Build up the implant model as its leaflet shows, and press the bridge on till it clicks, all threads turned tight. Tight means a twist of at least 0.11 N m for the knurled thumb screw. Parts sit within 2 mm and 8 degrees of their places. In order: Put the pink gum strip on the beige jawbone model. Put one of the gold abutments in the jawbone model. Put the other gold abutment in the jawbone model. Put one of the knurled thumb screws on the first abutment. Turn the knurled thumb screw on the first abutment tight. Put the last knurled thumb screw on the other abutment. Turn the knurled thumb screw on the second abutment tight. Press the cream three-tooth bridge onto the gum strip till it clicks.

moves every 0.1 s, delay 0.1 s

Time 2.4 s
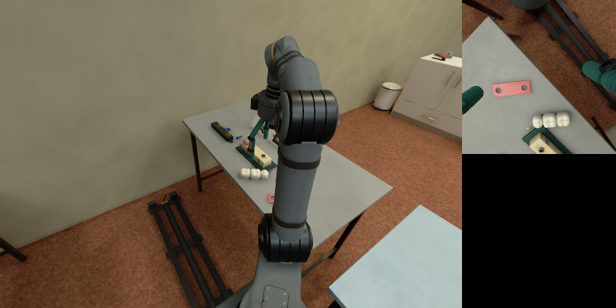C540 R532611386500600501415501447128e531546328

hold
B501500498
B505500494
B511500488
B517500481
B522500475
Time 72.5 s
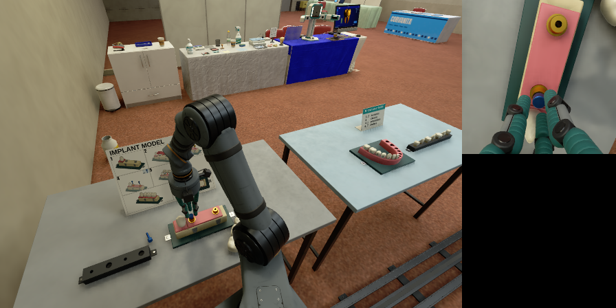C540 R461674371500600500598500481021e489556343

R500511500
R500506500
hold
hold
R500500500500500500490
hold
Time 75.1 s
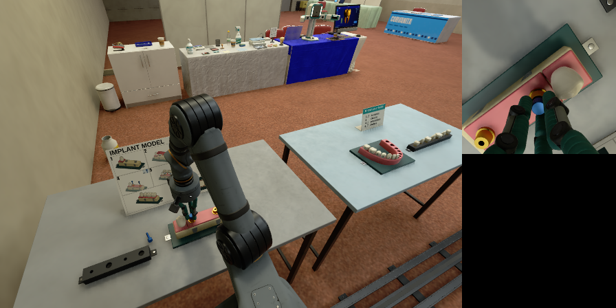C540 R461678371500600500408500462017e482557344

R500500500500550500500
R500500500501550500500
R500500500500550499500
R500500500500550499500
R500500500500551499500
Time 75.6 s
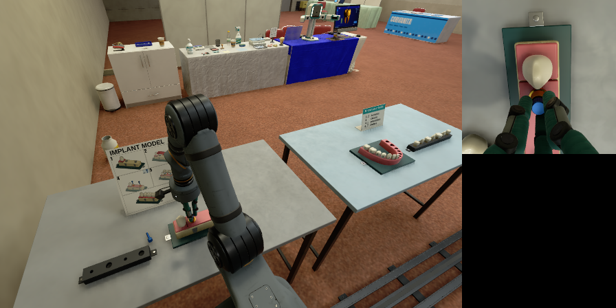C540 R461679371500600500416500554017e480556344

R500500500500550500500
R500500500501551499500
R500500500500551499500
R500500500500550500500
R500500500500550499500
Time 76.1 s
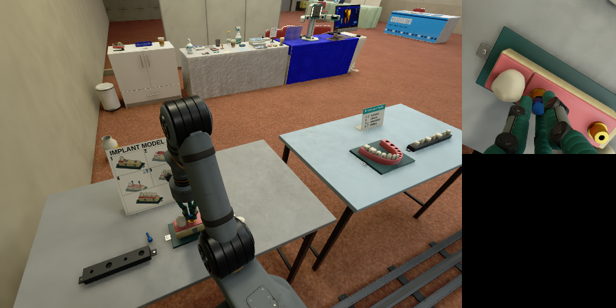C540 R461679371500600500498500600017e477556342

R500500500500547499510
R500500500500529500505
R500500500500509500500
R500500500
R499498500
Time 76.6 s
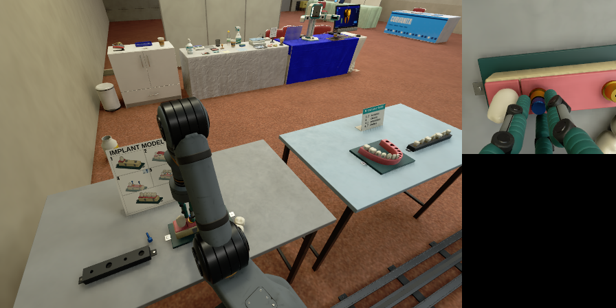C540 R461679371500600500551500586022e476556341

R499489500500492500500
R500481500500481500500
R501485499500467500500
R500495500500455500500
R500501500500450500500
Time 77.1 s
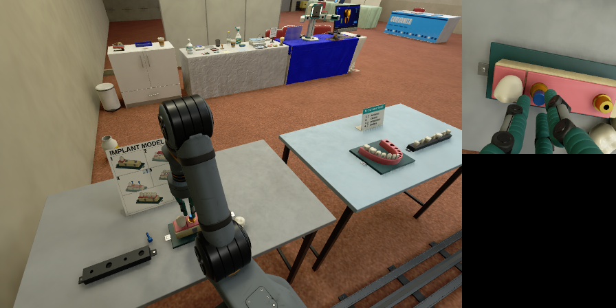C540 R460673371500600500515500599022e478554338

R500501501499448501500
R501500500499448501500
R500500500500449501500
R500500500500449500500
R500500500500449500500
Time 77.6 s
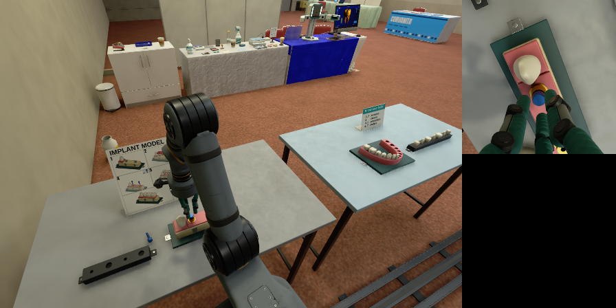C540 R461673371500600501425500566022e480554339

R500500500499449501500
R500500500499448501500
R500500500500448501500
R500500500500449500500
R500500500499449500500
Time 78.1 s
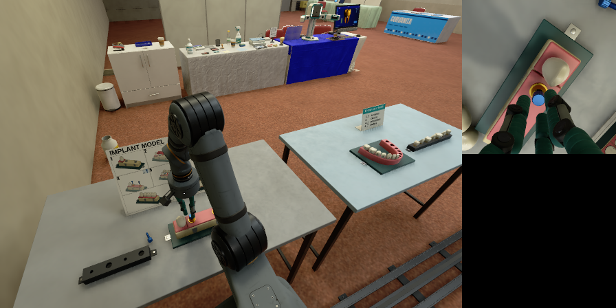C540 R461673371500600501403500474022e483554340

R500500500499448500500
R500500500500449501500
R500500500500448501500
R500500500499448500500
R500500500499449500500
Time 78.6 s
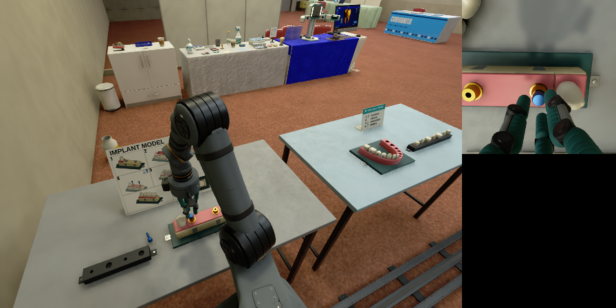C540 R460673371500600500479500402022e485555342

R500500500499449501500
R500500501500449501500
R500500500500449500500
R500500500500449500500
R500500500500449501500
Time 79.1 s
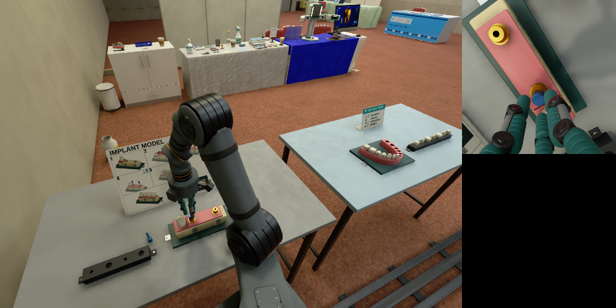C540 R460673371500600500563500422022e487555342

R501502500499451501500
R501511500500462500500
R500519500500476500500
R499514500500489500500
R500505500500497500500
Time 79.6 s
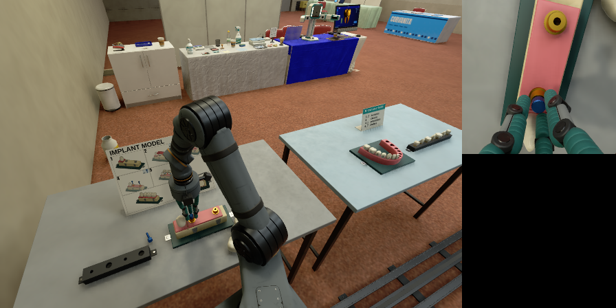C540 R461678371500600500598500480022e487558345

hold
hold
R500500500500500500489
hold
R500500500
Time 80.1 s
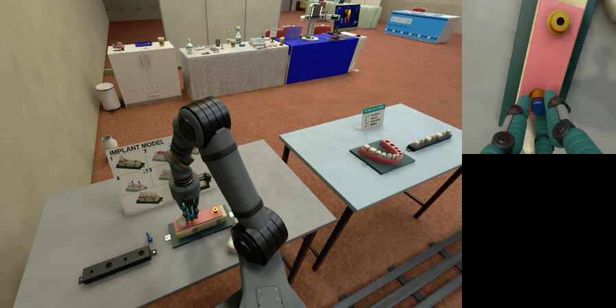C540 R461679371500600500598500481019e486559345

hold
hold
hold
R500500500500504500500
R500500500500522500500
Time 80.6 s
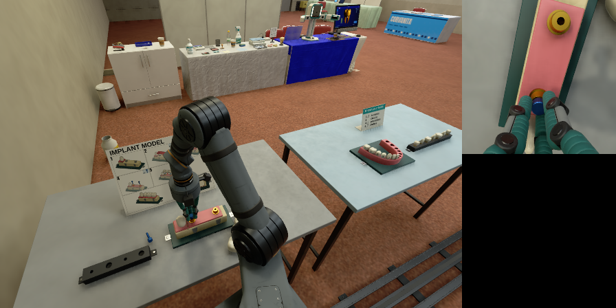C540 R461679371500600500598500481017e486559345

R500500500500541500500
R500500500500548500500
R500500500500550499500
R500500500500551499500
R500500500500550499500
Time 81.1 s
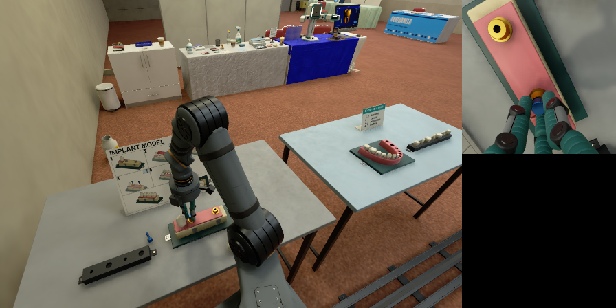C540 R461679371500600500554500416017e485558345

R500500500500550500500
R500500500500551500500
R500500500500551499500
R500500500500551499500
R500500500500550499500e500500500
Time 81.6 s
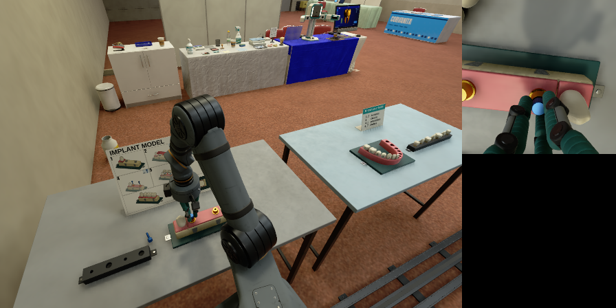C540 R461679371500600500461500408017e483557345

R500500500500550500500
R500500500501550500500
R500500500500551499500
R500500500500550499500
R500500500500550500500
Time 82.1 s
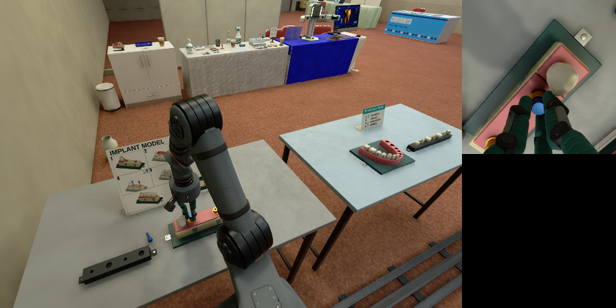C540 R461679371500600500402500480017e482557345

R500500500501551500500
R500500500501551499500
R500500500500550499500
R500500500500550500500
R500500500500550500500
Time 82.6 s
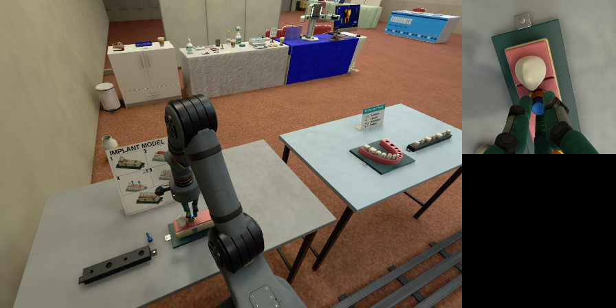C540 R461679371500600500428500570017e480556344

R500500500500551499500
R500500500500550499500
R500500500500550499500
R500500500500550499500
R500500500500547499510
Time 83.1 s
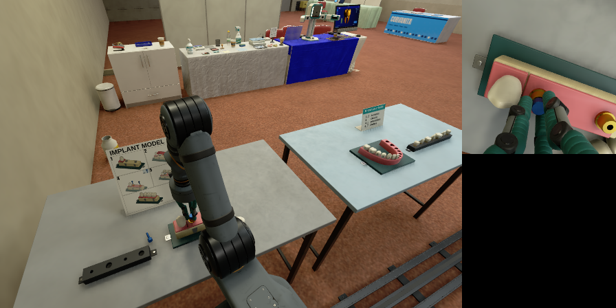C540 R461679371500600500518500598017e477556343

R500500500500528499505
R500500499500510500500
hold
R500498500500498500500
R500489500500491499500
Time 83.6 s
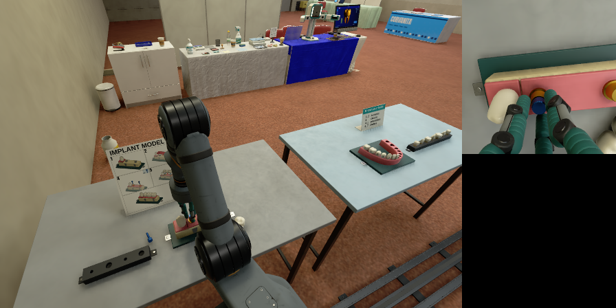C540 R461679371500600500551500586022e476556342

R500481500500482500500
R500485500500467500500
R500494499499454500500
R500500501499449500500
R500501501499449501500
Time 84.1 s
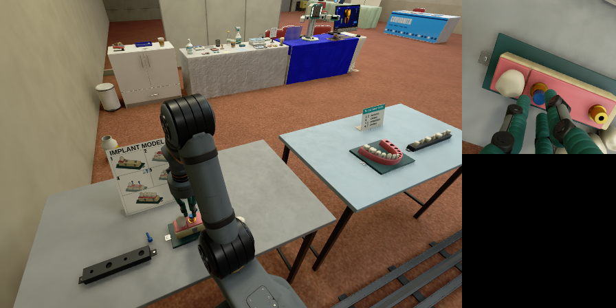C540 R461673371501600500495500600022e479554338

R500500500499448501500
R500500499500449501500
R500500500500449501500
R500500500500448500500
R500500501499449500500
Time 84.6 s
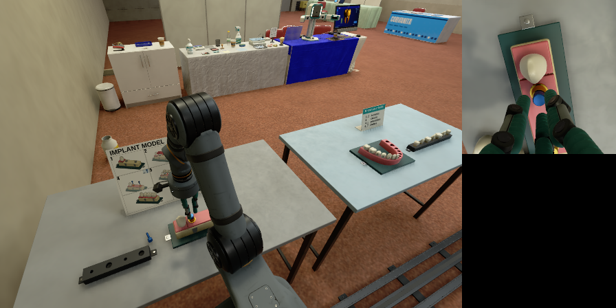C540 R461673371500600501409500541022e482554340

R500500500499449501500
R500501500499448501500
R500500500500448501500
R500500500500449501500
R500500500500449500500
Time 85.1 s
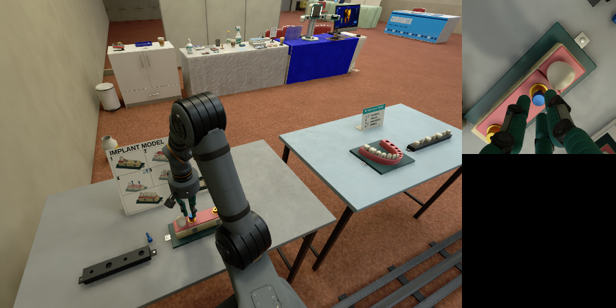C540 R461673371500600500411500455022e484554341

R500500500499449500500
R500500500499449500500
R500500500500449501500
R500500500500448501500
R500500500500448500500
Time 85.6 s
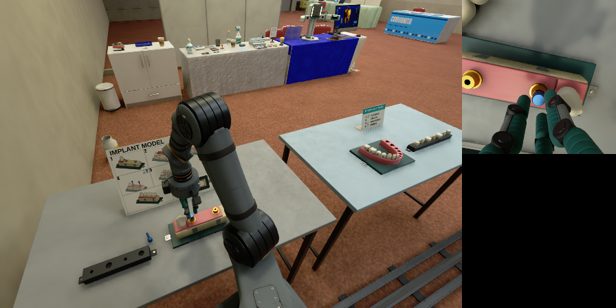C540 R461673371499600500498500400022e487555342

R500500500499449500500
R500500500499449500500
R501500501500449501500
R501500500500448501500
R500502500500451500500
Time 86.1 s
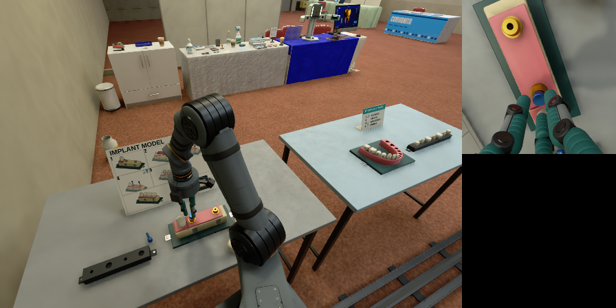C540 R461673371500600500577500436022e488556343

R500512500500463500500
R499519500500476500500
R500514500500488500500
R500505500
hold
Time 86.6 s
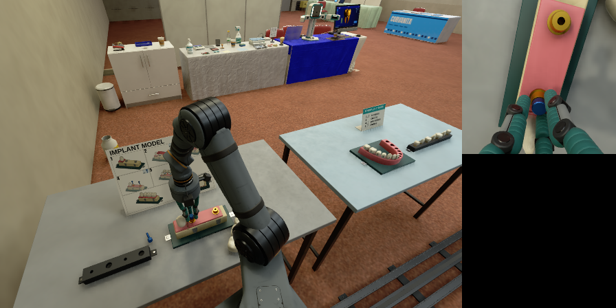C540 R461679371500600500598499482022e486559345

hold
R500500500500500500489
R500500500
hold
hold
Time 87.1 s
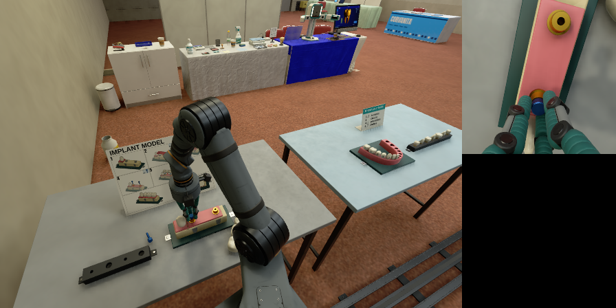C540 R461679371500600500598500482017e486559345

hold
hold
R500499500500512500500
R500499500500533500500
R500499500500546500500
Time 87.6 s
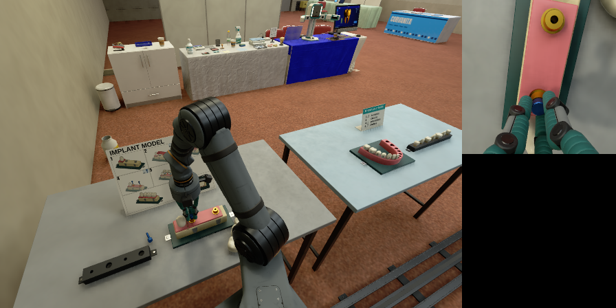C540 R461679371500600500595500467017e486559345

R500499500500550500500
R500499500500551499500
R500499500500550499500
R500499500501551499500
R500499500501551500500
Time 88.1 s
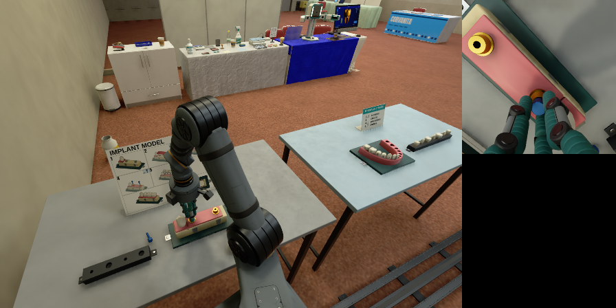C540 R461679371500600499528499404017e485558345

R500499500500550500500
R500499500500550500500
R500499500500551500500
R500499500500550499500
R500499500500550499500
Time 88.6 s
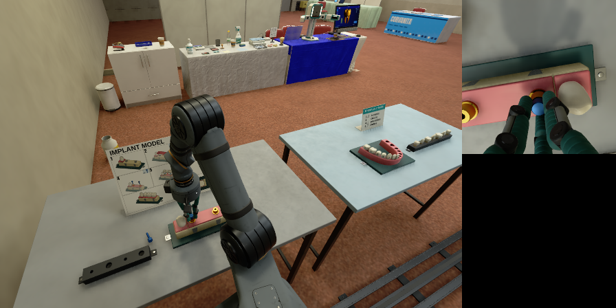C540 R461679371500600500436500423017e483557345

R500500500500550500500e500500500
R500500500501550500500
R500500500501550499500
R500500500500551499500
R500500500500550500500
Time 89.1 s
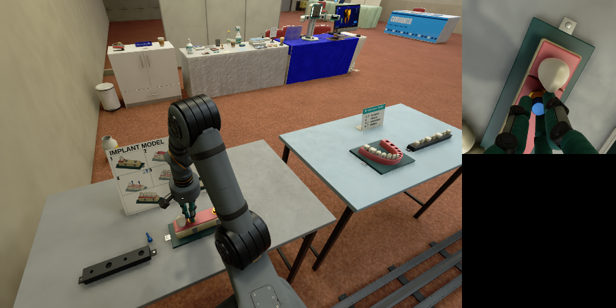C540 R461679371500600500402500519017e481557345

R500500500500550500500
R500500500500551499500
R500500500500550499500
R500500500500551499500
R500500500501550499500
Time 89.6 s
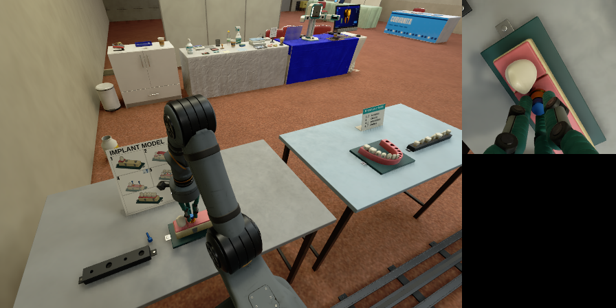C540 R461679371500600500451500587017e479557344

R500500500501550499500
R500500500500550499500
R500500500500550499500
R500500499500539500510
R500500499500519500505
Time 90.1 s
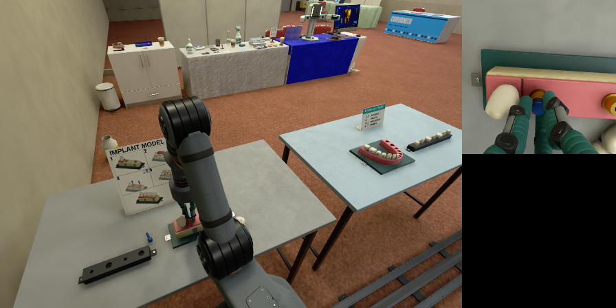C540 R461679371500600500542500591017e477557342

hold
hold
R499494500500495500500
R499483500500487500500
R500482500500475500500
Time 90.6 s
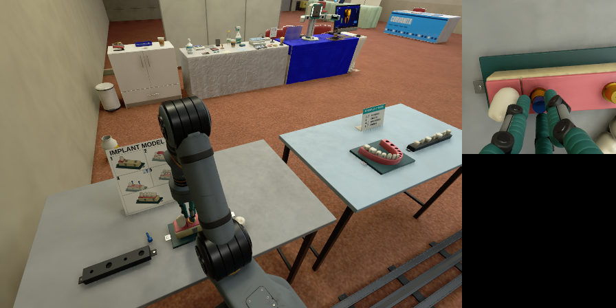C540 R461677371500600500546500589022e477556341

R501490499500460500500
R500498501500451500500
R500500501499449500500
R500500500499449500500
R501500500500449501500
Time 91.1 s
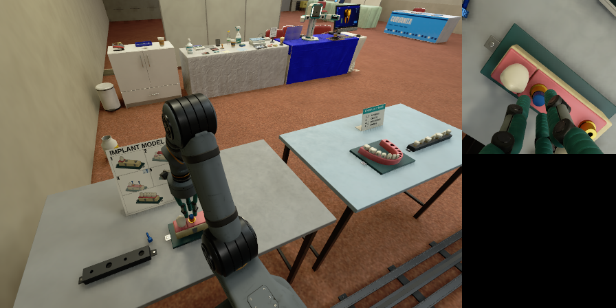C540 R461673371501600500466500594022e480554339

R501500500500449501500
R500500500499448501500e509501505
R499500500499448501500
R501500500499449501500
R500500500499449500500
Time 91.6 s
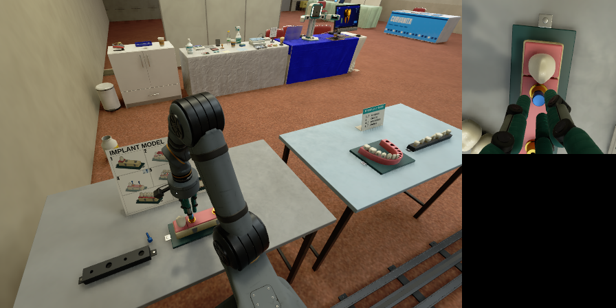C540 R460673371500600500403500523022e483554341

R500500500500449500500
R500501501500449501500
R500500500499448501500
R500500500499449501500
R500500500499449500500
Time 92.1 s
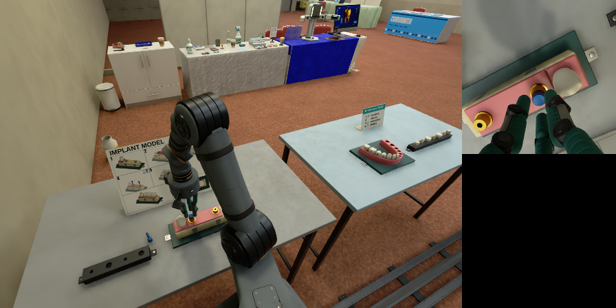C540 R460673371500600500428500431022e485555342

R500500500500449500500
R500500500500448501500
R501500500499448501500
R500500500499449500500
R499500500500448500500
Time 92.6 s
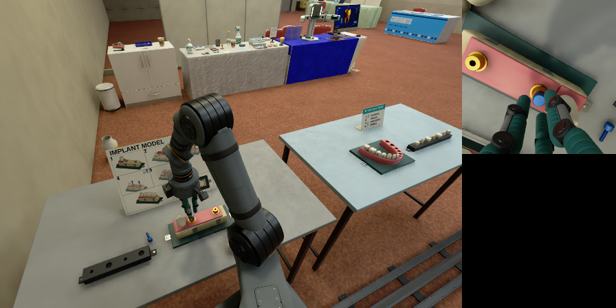C540 R461673371500600500517500402022e487556343

R500500500500448501500
R501500500499449501500
R501500500500449500500
R499506500500456500500
R499517500500469500500
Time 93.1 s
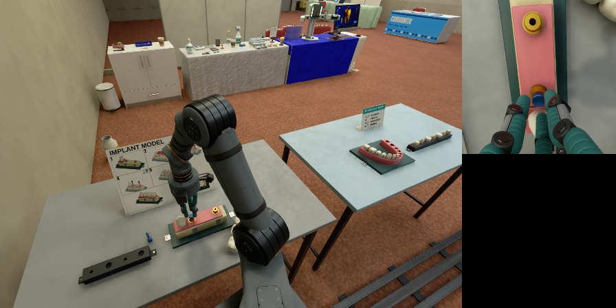C540 R461674371500600500592500460022e489556343

R500518500500483500500
R501509500
R501501500500499501500
hold
hold
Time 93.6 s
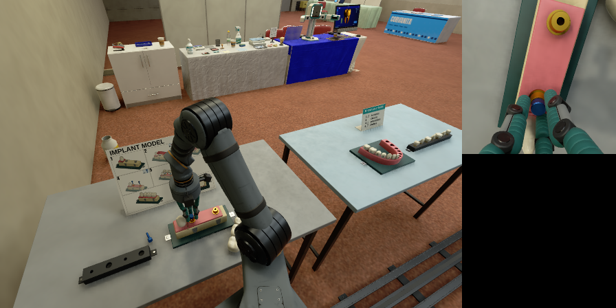C540 R461679371500600500598500481022e487559346

hold
hold
R500500500500500500486
hold
hold
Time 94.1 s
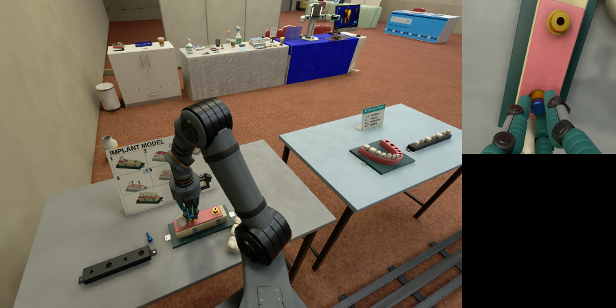C540 R461679371500600500598500481019e487559346

hold
R500500500
hold
R500500500500504500500
R500500500500522499500
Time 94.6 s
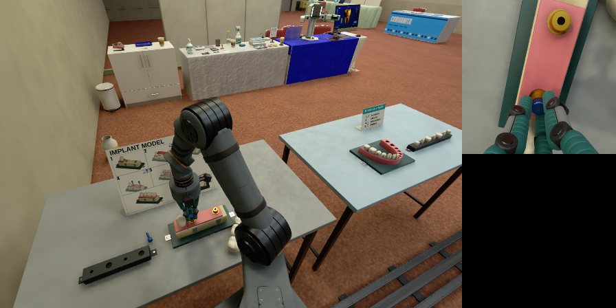C540 R461679371500600500598500481017e487559346

R500500500500540499500
R500500500500548500500
R500500500500549500500
R500500500500550500500
R500500500500550499500
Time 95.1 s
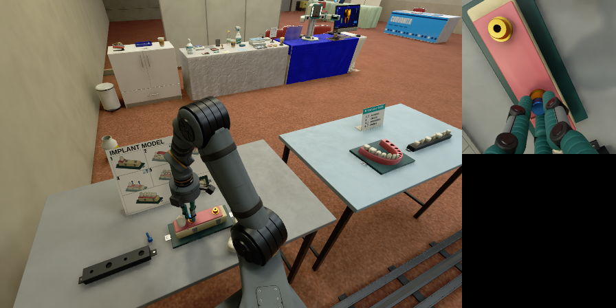C540 R461679371500600499555500417016e486559346

R500500500500550499500
R500500500501550499500
R500500500501549499500
R500500500500549500500
R500500500500550500500
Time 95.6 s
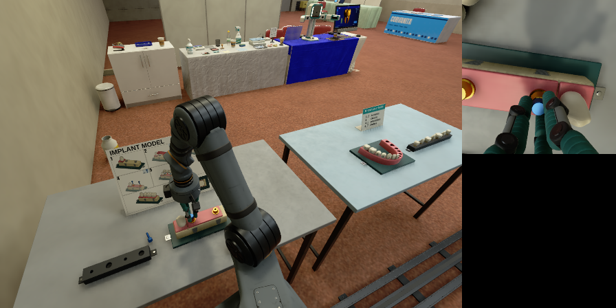C540 R461679371500600500455500411016e484558345

R500500500500550499500
R500500500500549499500
R500500500500550499500
R500500500500550499500
R500500500501549499500
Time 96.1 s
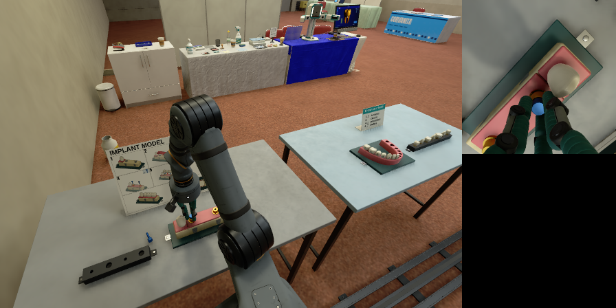C540 R461679371500600500403500477016e482557345

R500500500501550499500
R500500500500548500500
R500500500500540500500
R500500500500531499500
R500500500500527499500
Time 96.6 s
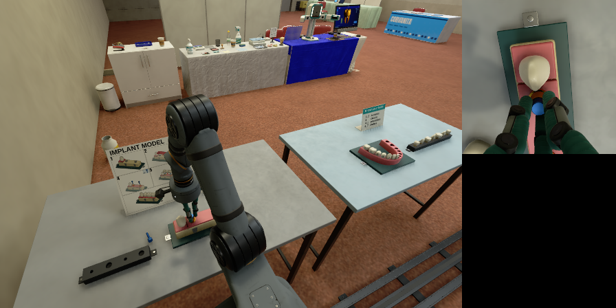C540 R461679371500600500418500558016e480557344

R500500500500525500500
R500500500500526500500
R500500500500526499500
R500500500500526499500
R500500500500525500500
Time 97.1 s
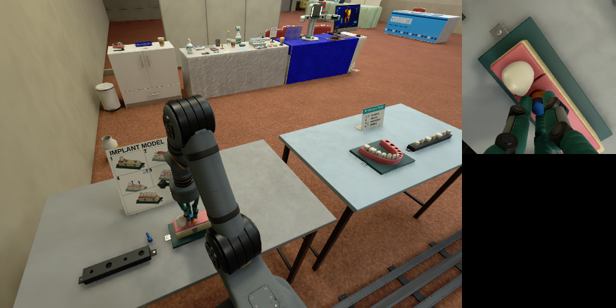C540 R461679371500600500456500590016e478557344

R500500500500518500500e502500501
R500500500500499500500
hold
hold
hold
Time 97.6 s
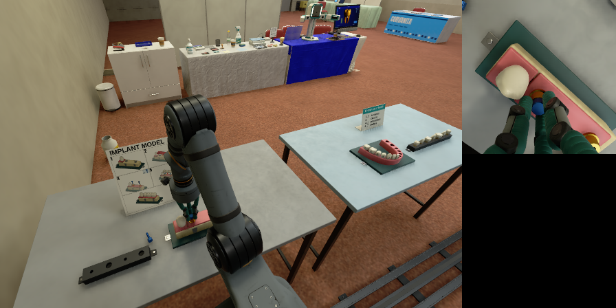C540 R461679371500600500469500595016e479557344

hold
R500500500500506500500
R500500500500512500500
R500500500500510500500
hold
hold
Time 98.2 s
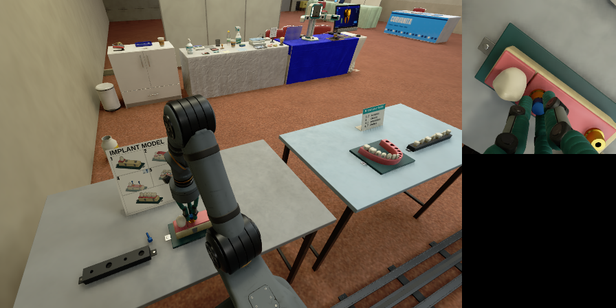C540 R461679371500600500480500598016e479557344

R500500500500501500510
R500500500500501500505
hold
hold
R500497500
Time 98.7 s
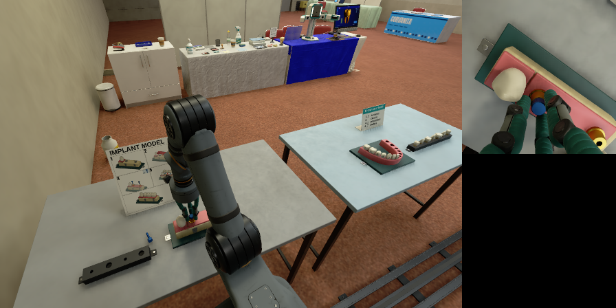C540 R461679371500600500481500598022e479557344

R499484500500499500500
R498468500500498500500
R495456499500494500500
R490453497499488499505
R478465494498475499500
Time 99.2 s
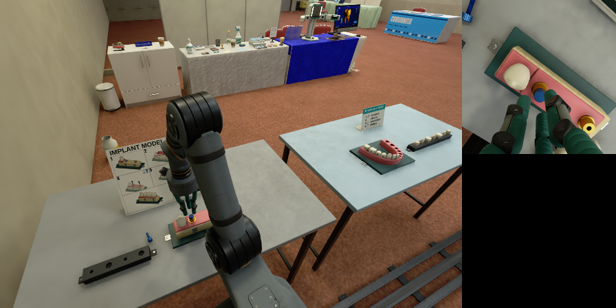C540 R460667371499600500476500597022e483551336

R466482491497461499500
R461505489497454499500
R460524488497454500500
R461533489497455501500
R463537490497456501500
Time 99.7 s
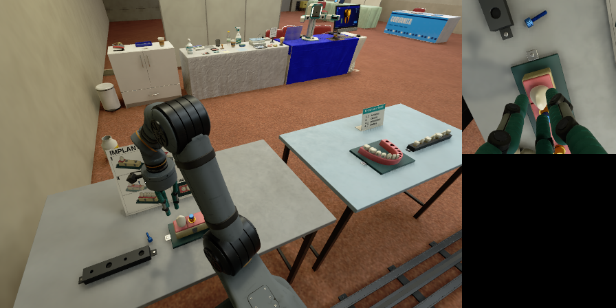C540 R443662366503600497420504559027e474554335

R465540489497458502500
R469541491498464502500
R479538494499475502500
R488533496499486502500
R495519498
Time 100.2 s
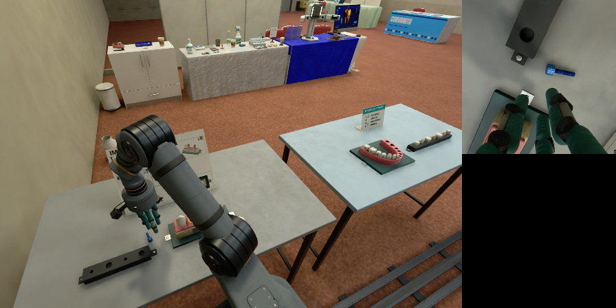C540 R426683361505600495400505493027e455568340

R499506500500499501500
hold
hold
R493510491500500501505
R487521483
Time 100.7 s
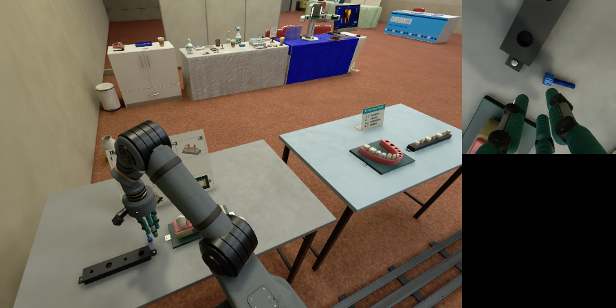C540 R424689360504600494401503488027e451572341

R489525486
R496523495
R500514500
hold
hold
